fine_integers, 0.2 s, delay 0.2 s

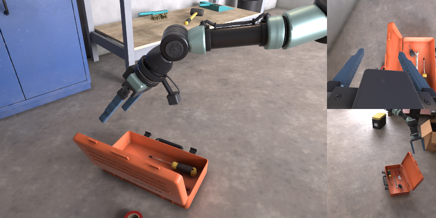R 730 168 411, 61 -7 -79, -38 -90 -22, 80. Camera 562 679 779, 7 -82 -57, -100 -9 0
72985,16758,41105,-28200,6795,-9811,8000

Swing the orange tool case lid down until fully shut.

72994,16779,37089,-28198,6790,-9812,8000
